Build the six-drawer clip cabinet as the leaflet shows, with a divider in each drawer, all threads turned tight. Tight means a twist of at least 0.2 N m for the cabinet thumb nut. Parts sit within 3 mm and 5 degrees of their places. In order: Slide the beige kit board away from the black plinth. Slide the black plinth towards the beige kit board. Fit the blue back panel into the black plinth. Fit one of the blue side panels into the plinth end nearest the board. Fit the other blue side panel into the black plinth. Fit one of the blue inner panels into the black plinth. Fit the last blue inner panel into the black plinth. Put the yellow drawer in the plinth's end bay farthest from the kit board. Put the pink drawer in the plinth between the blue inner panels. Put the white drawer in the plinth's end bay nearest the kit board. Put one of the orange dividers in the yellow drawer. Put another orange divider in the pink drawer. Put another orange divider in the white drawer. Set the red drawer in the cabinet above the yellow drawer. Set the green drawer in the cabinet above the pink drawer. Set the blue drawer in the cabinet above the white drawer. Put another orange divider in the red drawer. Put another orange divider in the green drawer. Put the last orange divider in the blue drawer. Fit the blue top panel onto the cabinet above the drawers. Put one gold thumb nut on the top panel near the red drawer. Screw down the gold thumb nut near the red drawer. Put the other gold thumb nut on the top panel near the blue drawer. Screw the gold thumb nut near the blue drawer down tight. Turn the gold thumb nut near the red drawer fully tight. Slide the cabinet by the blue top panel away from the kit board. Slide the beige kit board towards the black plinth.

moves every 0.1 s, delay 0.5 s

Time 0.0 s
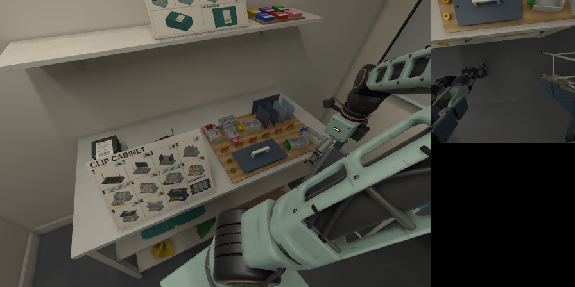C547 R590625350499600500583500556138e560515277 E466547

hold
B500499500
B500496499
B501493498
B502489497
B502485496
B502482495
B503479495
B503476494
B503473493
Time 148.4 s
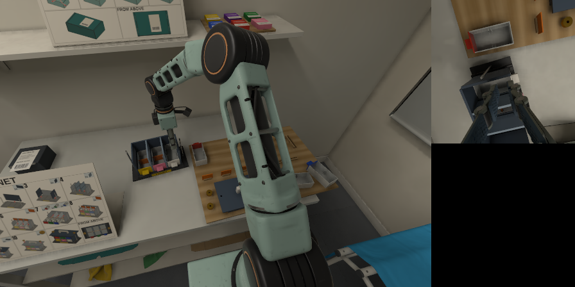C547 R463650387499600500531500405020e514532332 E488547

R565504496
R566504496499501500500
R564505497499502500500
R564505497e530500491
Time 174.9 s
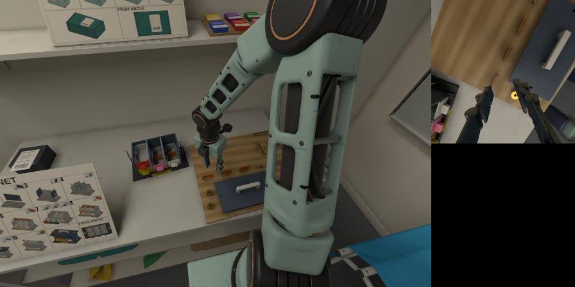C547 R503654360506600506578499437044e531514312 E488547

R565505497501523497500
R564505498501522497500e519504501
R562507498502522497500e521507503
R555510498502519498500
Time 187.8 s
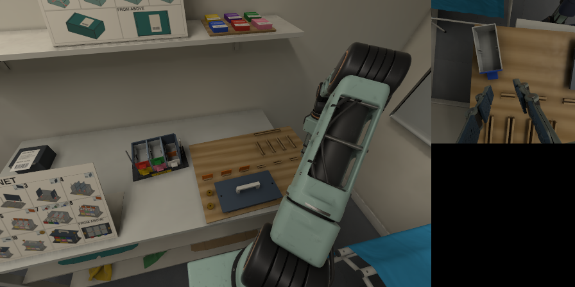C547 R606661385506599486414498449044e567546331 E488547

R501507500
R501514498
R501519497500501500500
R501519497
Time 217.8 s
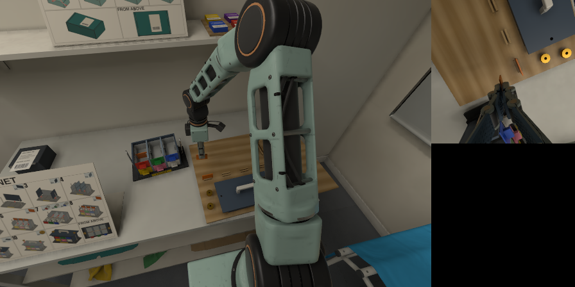C547 R474649379501600499506499400002e517524324 E488547

R444484513501509501500e467522508
R449500512500508500500e466529511
R462522509500506500500e472530512
R478537506501504501500
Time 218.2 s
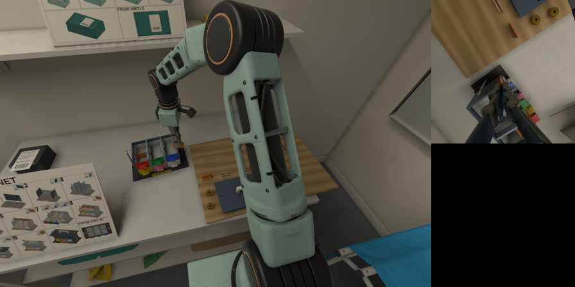C547 R450636384501600499492499400002e506528326 E488547

R491538503
R498530501
R500516500
hold
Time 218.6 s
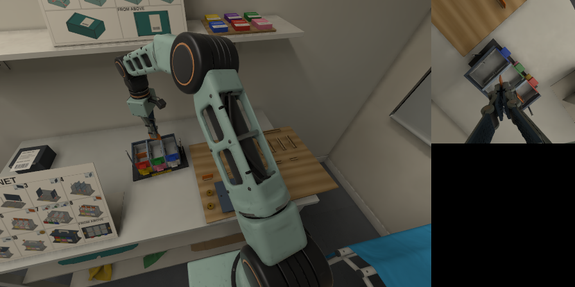C547 R432637388501600498482498402002e491540331 E488547

hold
hold
R501502501
R502504501500499500500
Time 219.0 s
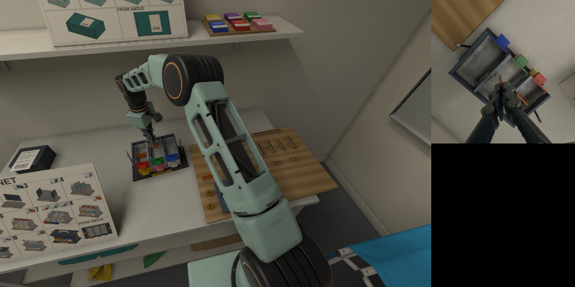C547 R429650389500600499480499402002e488546333 E488547

R503505500500497500500
R502504500500495500500
R501502500500489500500
R500502500500482500500
R500502500500476500500
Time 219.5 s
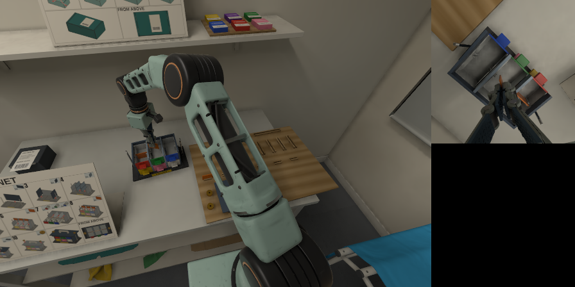C547 R430651389500600499481499402002e488546333 E488547

R500502500500473500500
R500501500500477500500
R500501500500483500500e505504505
R500503500500491500500
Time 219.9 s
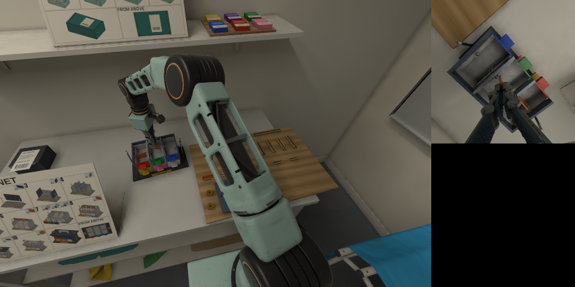C547 R430652389500600499493499400002e489546334 E488547

R500505500500497500500
R500505500
R500505500
R500506500
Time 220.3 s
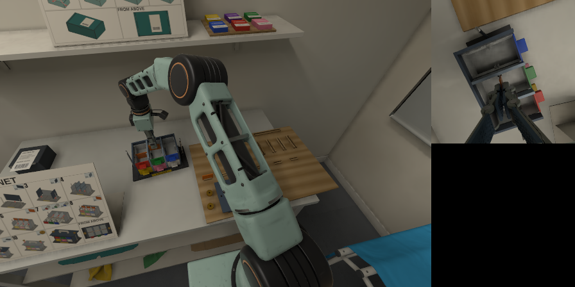C547 R430653389500600499531499405002e491548336 E488547

R500506500
R500506500
R500505500
R500505500
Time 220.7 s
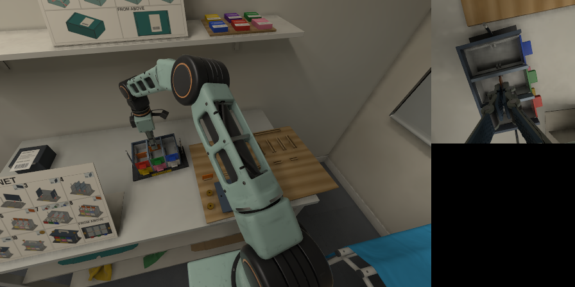C547 R430654389500600499533499406002e491549337 E488547

R500505500
R500505500
R500505500
R500505500
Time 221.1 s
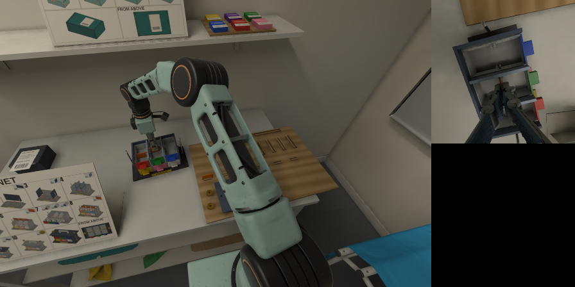C547 R430657389500600499533499406002e491550337 E488547

R500505500
R500504500
hold
hold
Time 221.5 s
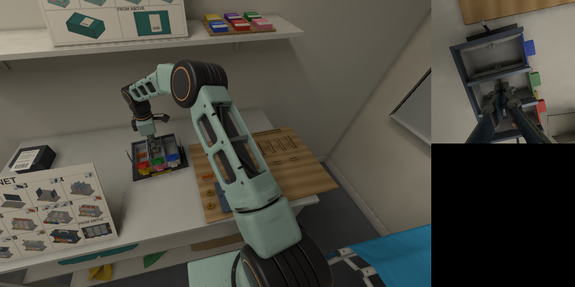C547 R430659389500600499533499406002e490551338 E488547

R500500500
hold
hold
hold
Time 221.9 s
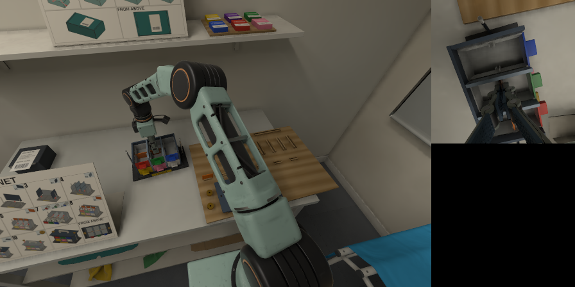C547 R430660389500600499533499406002e490551338 E488547

R500500500500500500510
hold
hold
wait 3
R500491500
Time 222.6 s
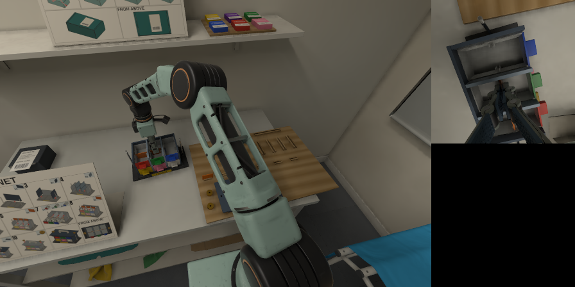C547 R430660389500600499533499406010e490551338 E488547

R502481499500500500504
R511474495
R523473491500501500500
R538482485500502500500
R551494479
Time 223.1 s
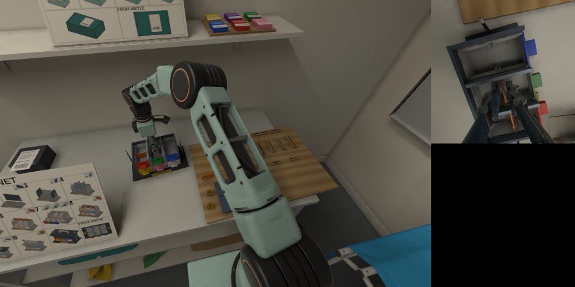C547 R430659389500600499533499406016e490551337 E488547

R556501477499502499500e536469486
R556501477499502499500
R557500477499502500500
R558501476499502500500
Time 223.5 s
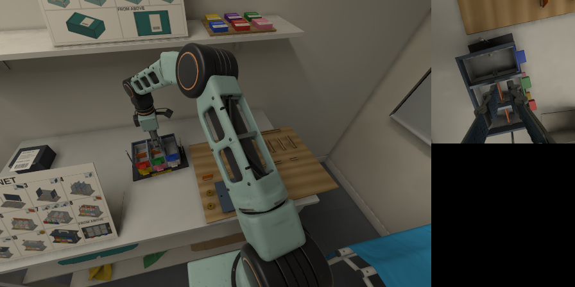C547 R440649385500600500532500405020e498538333 E488547

R556508477499502499500
R551516479499502499500
R541529483499502499500
R527538489e506511514
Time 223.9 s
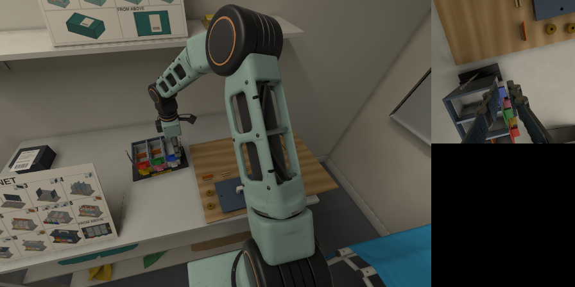C547 R467649374499600500529500404020e513525325 E488547

R514537494e500515518
R506528498e496513515
R501513499e496506507
hold
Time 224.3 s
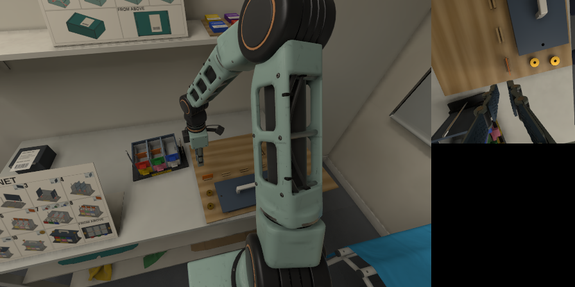C547 R486656366499600500526500404020e521520320 E488547

hold
hold
R500507501501501500500
R500514501
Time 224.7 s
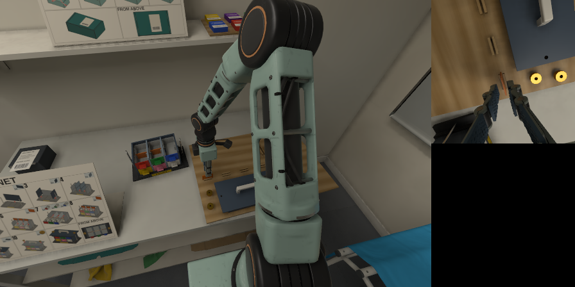C547 R490668364500600499526499404020e521525326 E488547

R500516500
R499514500
R500508500
R500503500
hold
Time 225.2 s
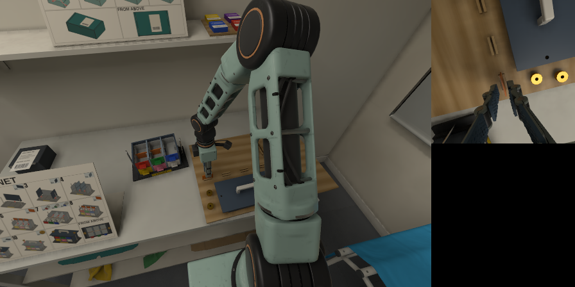C547 R490671365500600500525500403020e520527328 E488547

R500500500500500500480
hold
hold
hold
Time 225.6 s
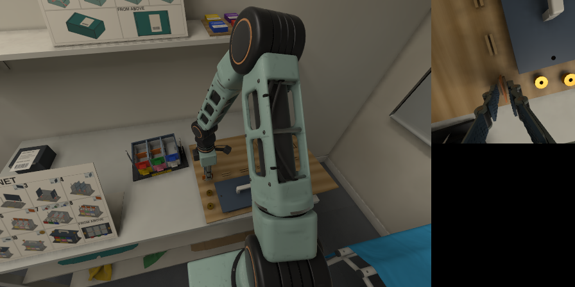C547 R490675365500600500525500403020e518529330 E488547

hold
hold
hold
hold
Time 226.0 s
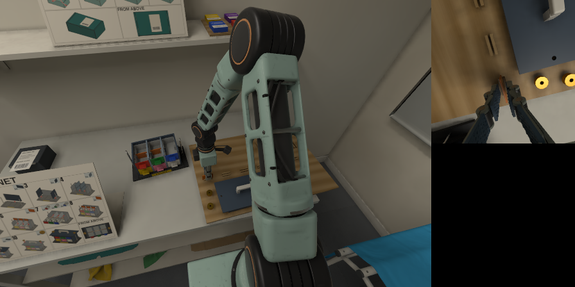C547 R490675365500600500525500403004e518529330 E488547

R500492500
R498484501
R492478505500502500500
R484475511500505500500
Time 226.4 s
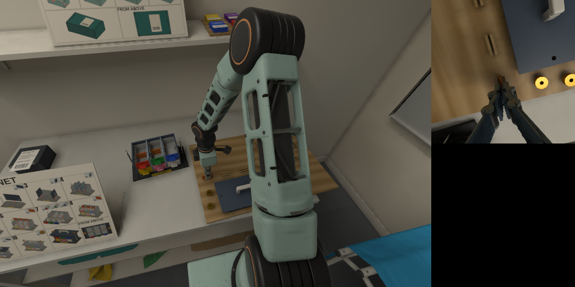C547 R490675365500600500525500403002e518529330 E488547

R472468518499509500500
R463463524500511500500e490497496
R458459527500512500500e487500498
R458459527500512500500e484503499
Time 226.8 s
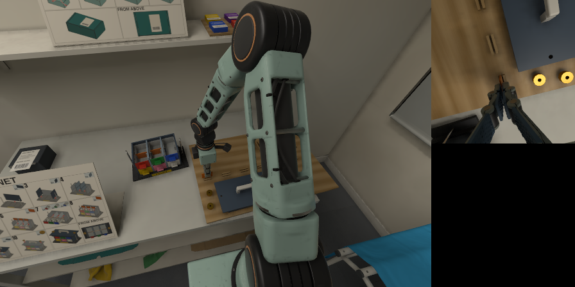C547 R488669366500600500524500403002e519526327 E488547

R457459528500512500500e481505501
R457461527500512500500e479509504
R456468529501513500500e475516509
R457482528501513500500
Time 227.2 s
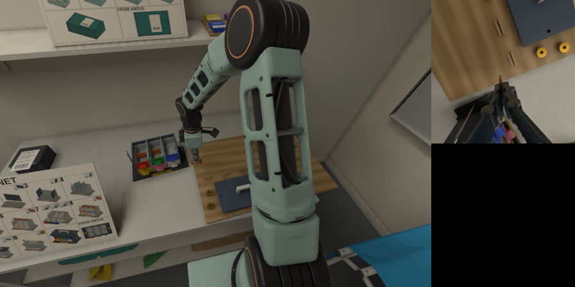C547 R471651377500600500507500400002e515524325 E488547

R467509522501510500500
R479533515501506500500
R491539507
R498530502
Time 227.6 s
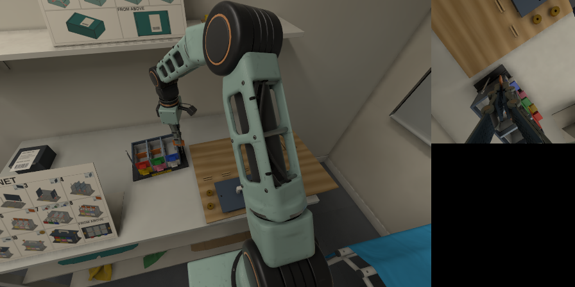C547 R453635389501600499488500401002e506528327 E488547

R501516500
hold
hold
hold
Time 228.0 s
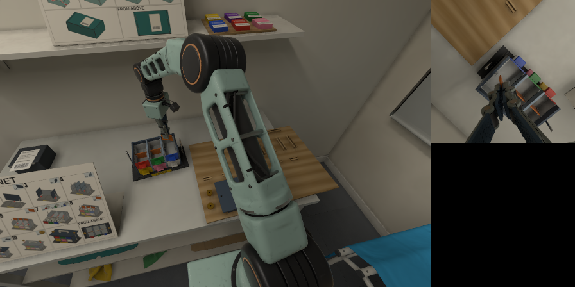C547 R445647394501600500480500402002e497540333 E488547

hold
R501502500
R501504501
R502505501500498500500
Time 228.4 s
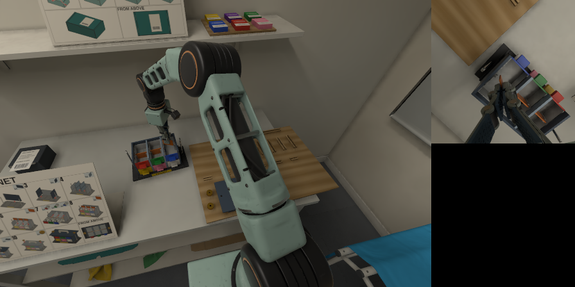C547 R445650394501600500480500402002e496541334 E488547

R501504501500495500500
R500502500500488500500
R500501500500481500500
R500502499500476500500e509503506
R500502500500474500500
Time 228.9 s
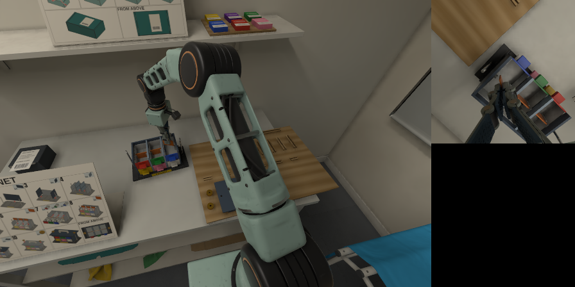C547 R445651394501600500482500402002e496541334 E488547

R500502501499478500500
R500501500499484500500
R500503500500492500500
R500505500
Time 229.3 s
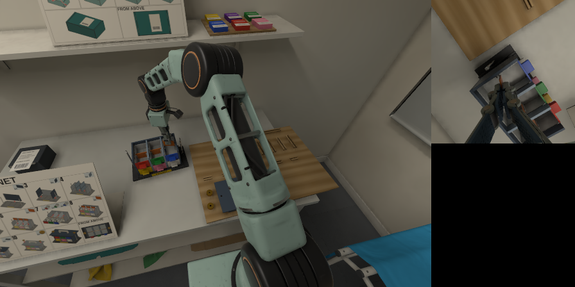C547 R445652394501600500507500400002e498542336 E488547

R500506500
R500506500500500500500
R500505500
R500505500
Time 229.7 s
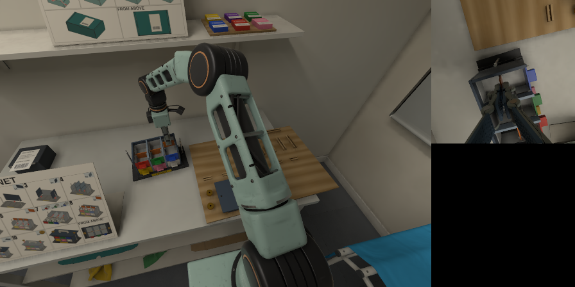C547 R445653394500600500532500405002e500544337 E488547

R500505500
R500505500
R500505500
R500505500
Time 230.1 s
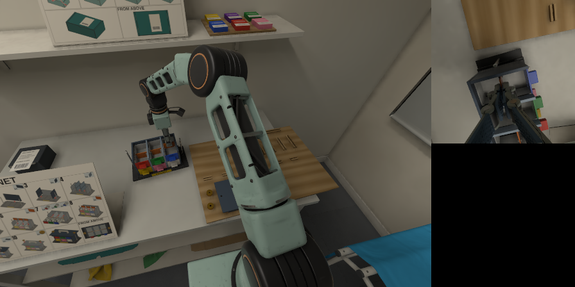C547 R445655394500600500532500405002e500545338 E488547

R500506500
R500506500
R500505500
R500504500
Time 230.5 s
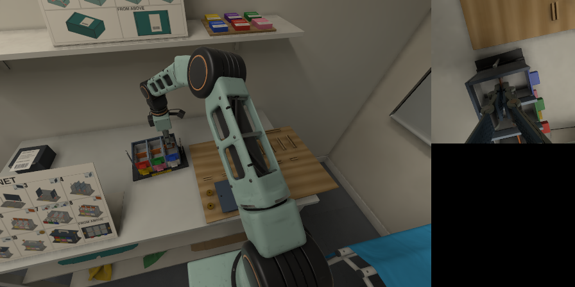C547 R445657394500600500532500405002e499546338 E488547

R500503500
hold
hold
R500502500500500500510
